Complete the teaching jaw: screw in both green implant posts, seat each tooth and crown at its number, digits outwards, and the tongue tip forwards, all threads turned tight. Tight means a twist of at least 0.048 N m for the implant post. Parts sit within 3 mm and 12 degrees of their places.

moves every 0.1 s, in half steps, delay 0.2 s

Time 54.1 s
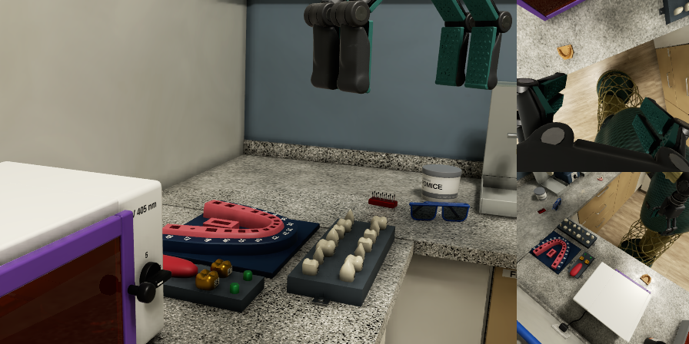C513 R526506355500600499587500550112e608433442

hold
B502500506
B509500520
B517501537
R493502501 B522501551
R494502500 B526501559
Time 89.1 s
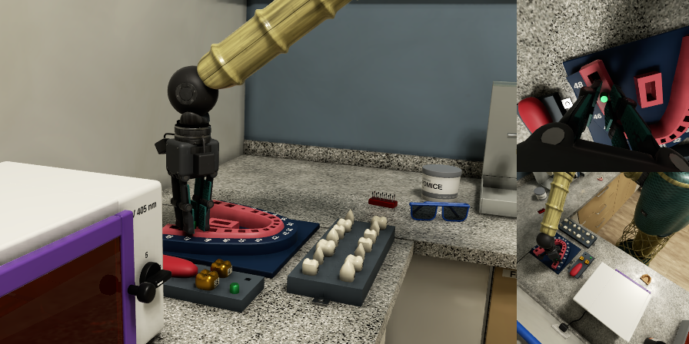C513 R472578495499600502574499567019e570454472

R497504500501394501500
R499504501500394503500
R501504501501396501500e523538538
R501504501500396500500
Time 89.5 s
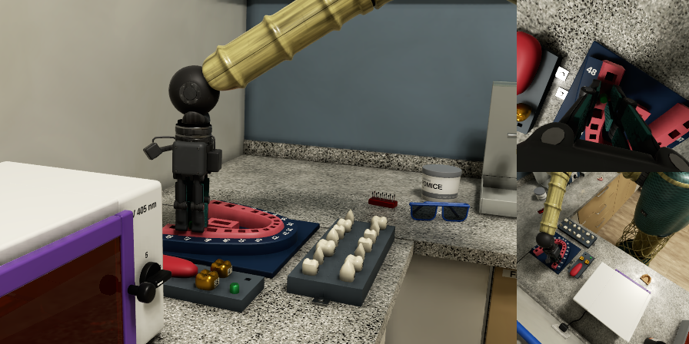C513 R472578495499600501505499600019e576461481

R500504503500396500500
R500504503501396501500e517536528
R501504501501396501500
R501504501501396501500
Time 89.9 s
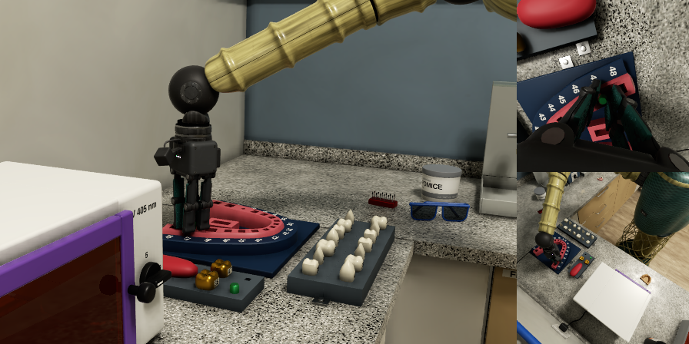C513 R471578495499600499432500574019e580468488

R500504503500396503500e513534521
R499502501500396500500
R499502501501412501500e509530516
R499502499500452503500
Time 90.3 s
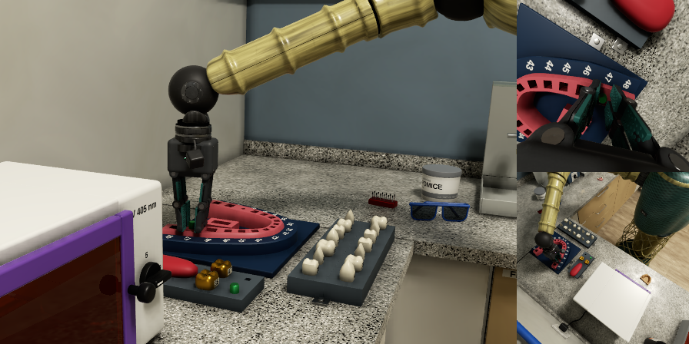C513 R472578495500600498400500505019e584475493

R501502499499486501500
hold
hold
R499502499500500500487
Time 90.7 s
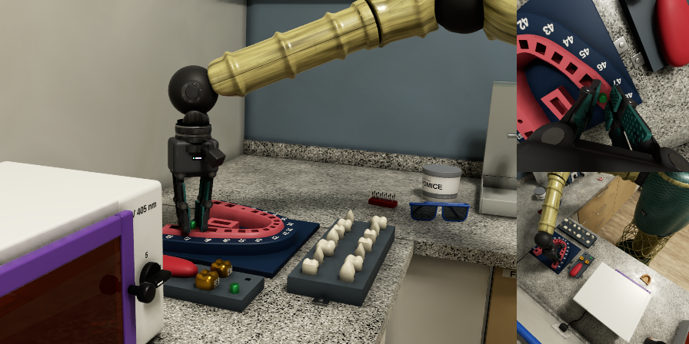C513 R472578495500600498407499464019e585479495

hold
hold
hold
R499502499500518500500
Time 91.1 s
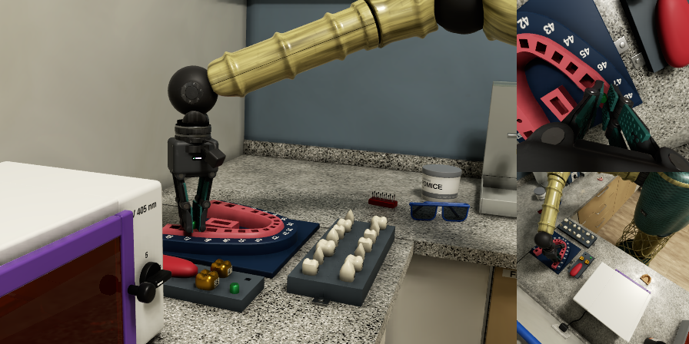C513 R472579495500600498407500464009e585479495

R499502499500558500500
R499502499500592500497
R499502499499602499497e492474485
R499502499497604500497
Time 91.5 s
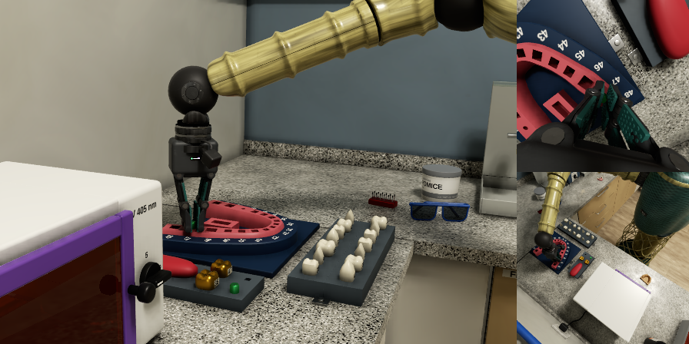C513 R472579495500600498402500482008e584477494

R499502499499606501497e490472482
R499502499499606501497
R499502499499604501500e488470478
R499504499499606501500
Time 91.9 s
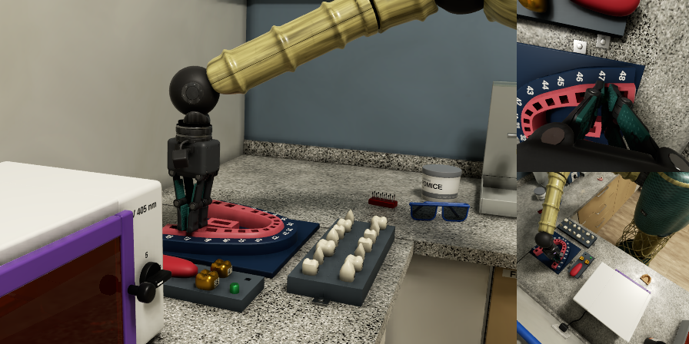C513 R472579495499600499418500557008e582470490

R499504499499606501500
R499504499499604501500e482468471
R499504499499604501500
R499504499499606501500e478470466
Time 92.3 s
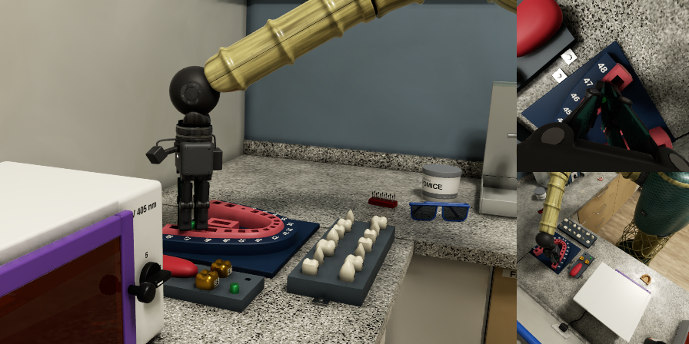C513 R472578495499600501482499598008e577463483

R499504499500606503500
R499504499501606501500
R499506499501606501500e471474456
R499506499501606501500
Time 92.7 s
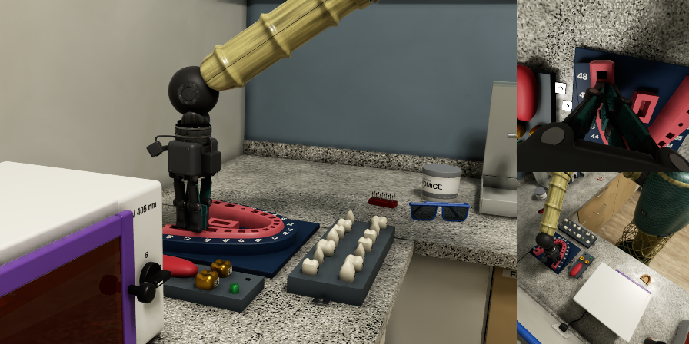C513 R472578495500600501557499582008e572457476

R500506500499606501500
R500506500500606500500
R500506500501606499500e465484448
R500506500501606499500
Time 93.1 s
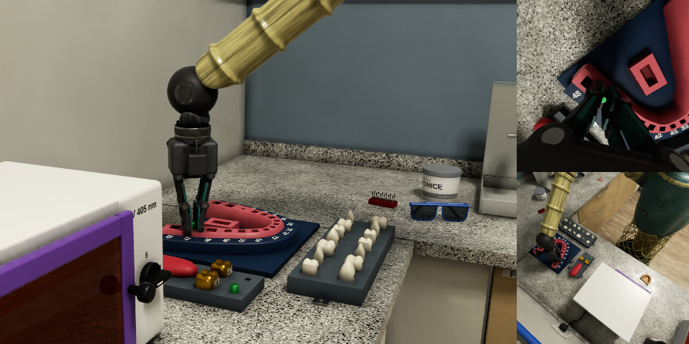C513 R472578495500600501598500518008e566451466

R500508500500606500500
R501508499501606499500e463494447
R501508499500606497500
R501508499500590497500
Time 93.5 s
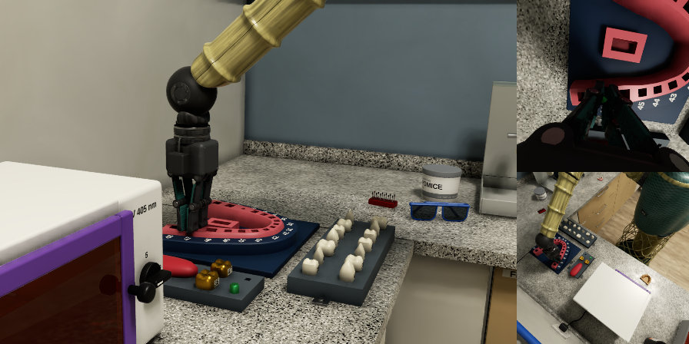C513 R472578495501600500582500443008e559448456

R501508499500550497500
hold
hold
R501508499500502497516
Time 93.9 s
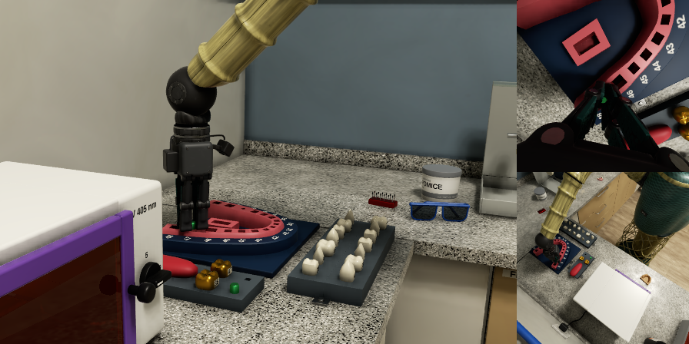C513 R472578495501600500535500406008e553447447

hold
hold
hold
R501508501
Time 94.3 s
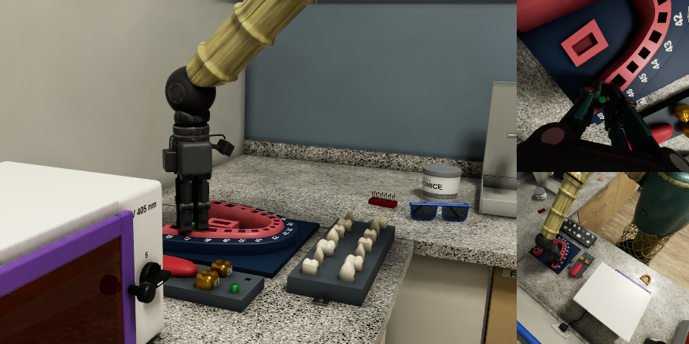C513 R472578495502600501534500406023e553447446

R501504501
R501498501
R501484501
R501468499500496500500
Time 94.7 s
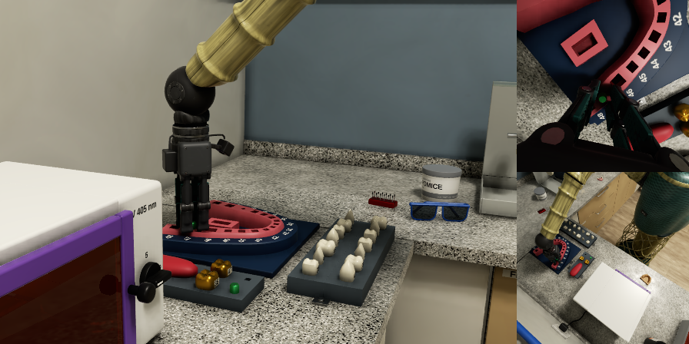C513 R472578495502600500533500406023e553447446

R505450488500476500500
R511442474500448500500e539456508
R515456463500422500500e549458518
R518480454500404500500e547472528
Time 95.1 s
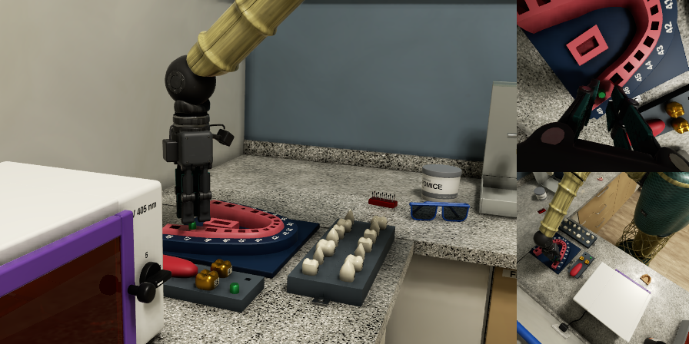C513 R472572494502600500540500408024e555443445

R518500451499396501500
R518504451499394501500
R520504450500396500500
R521504449500396500500e539498543
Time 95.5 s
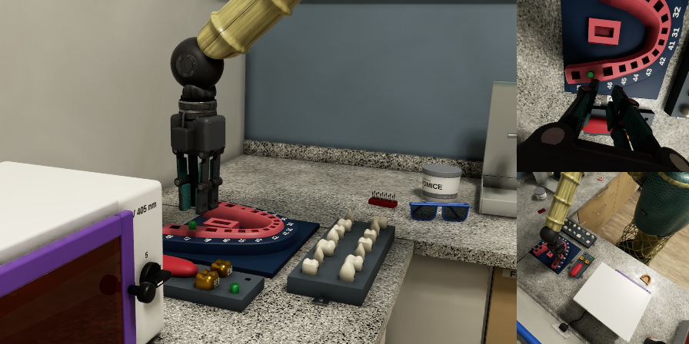C513 R476566485501600502589500454024e565436451

R520504450500394500500e540506550
R520506453499394499500e538510549
R520506450499396499500e534514547
R520504450499396501500e533516546
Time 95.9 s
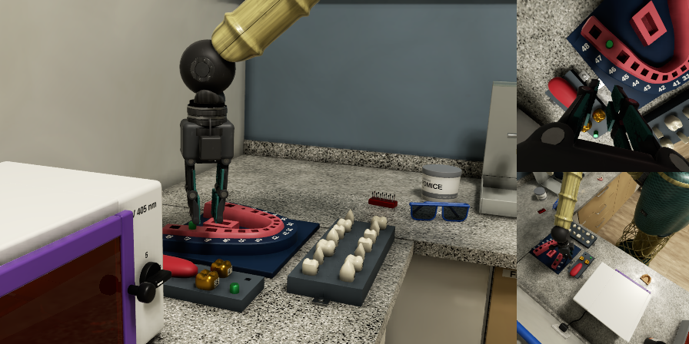C513 R480567474499600502595500531024e574435459

R520504450499396501500e532520544
R520506450500396500500e526526544
R521506452500394500500e522528542
R520504453499396499500e522528539
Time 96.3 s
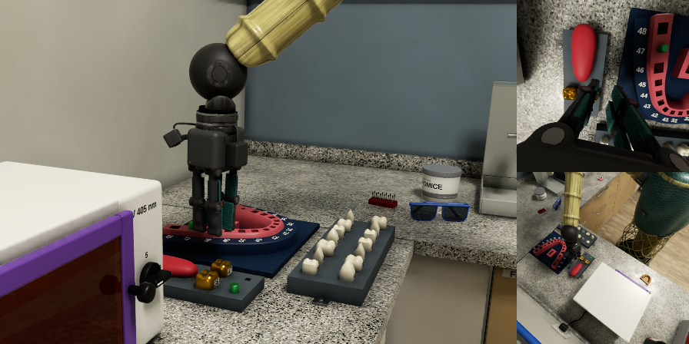C513 R484568464498600501544500590024e581438469

R520506450499396499500e516532536
R520506450500396500500e514532533
R520508453500396500500e510534532
R520514453500400500500e504536529
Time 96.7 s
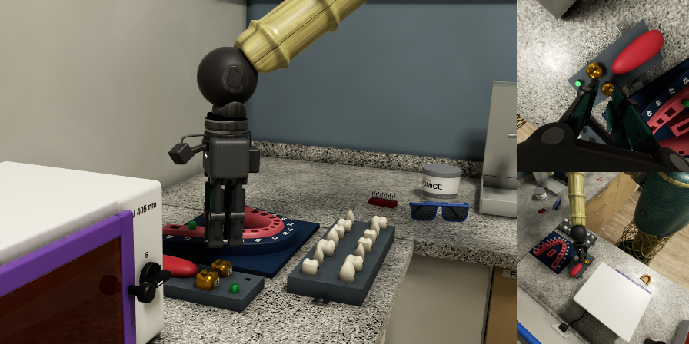C513 R489570453499600499466500594024e586444477

R515526463500422500500e497534521
R510536475500446500500e491530514
R506530486500470500500e490522507
R502516496e494510503
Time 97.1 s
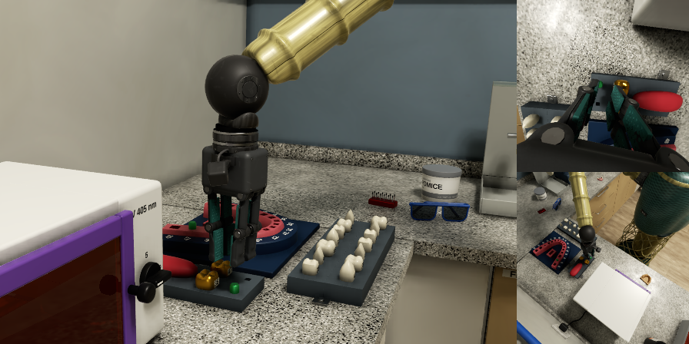C513 R492573443500600499413500549024e587451483

R501506499e500504503
hold
hold
hold
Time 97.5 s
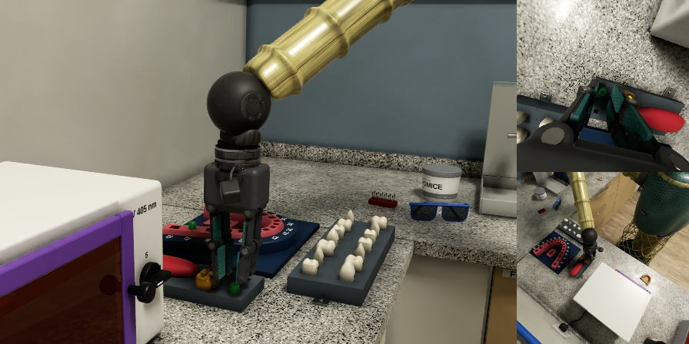C513 R493578442500600499407500537024e585454484

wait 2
R499502499501500499494
R497508500
R497518500
R500528500
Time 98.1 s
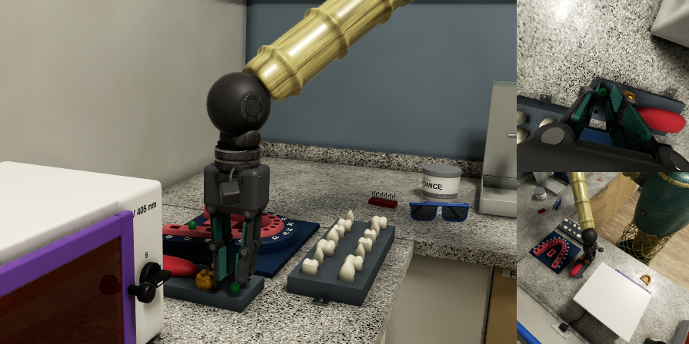C513 R493578441500600500407500537018e585454483

R500526500
R500518500
R500508500
R501504499
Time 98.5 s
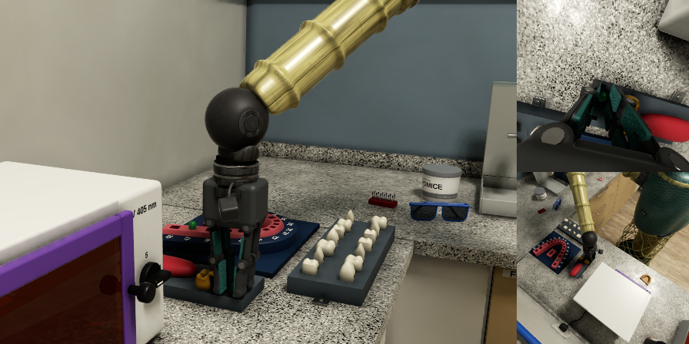C513 R493583442501600500407501537018e582456483

hold
hold
R499500499500500500491
R499500499500500500491
R500500500500500500489
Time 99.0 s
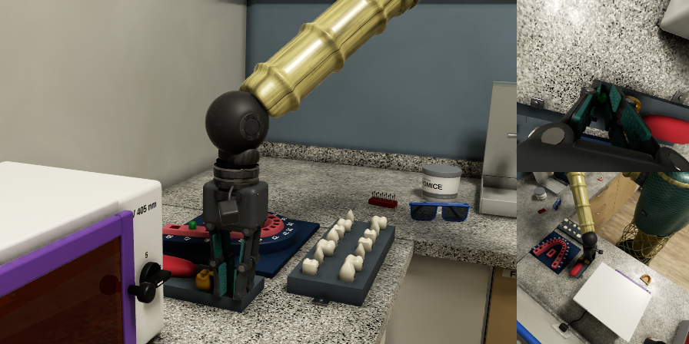C513 R493584442500600500407500537018e582457483

hold
hold
hold
hold
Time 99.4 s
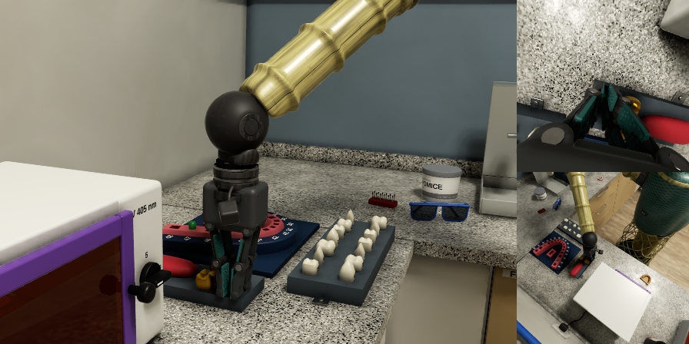C513 R493584442501600500407500537008e582457483

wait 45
R500494497
R500484497
R500468500e514490504
R500454503e521486505
R501442516500494500500e532482509
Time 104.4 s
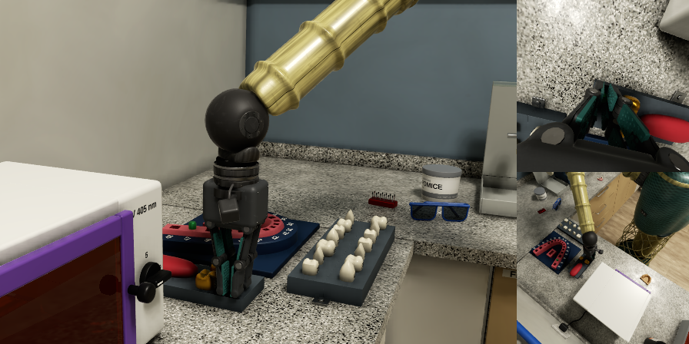C513 R493583442501600500407500537008e582456483

R501440537500484500500
R500456572500468500500
R499480603500452500500
R500498620500446500500e550548552
